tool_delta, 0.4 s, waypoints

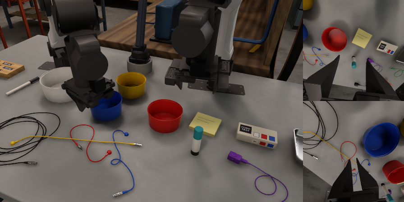R -170 372 495, 4 100 0, 66 -3 75, 17. L 117 307 492, 3 100 2, 97 -3 -26, 75. Camera 456, 1 58 81, 100 -2 0

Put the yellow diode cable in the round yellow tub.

R482470529500499448500
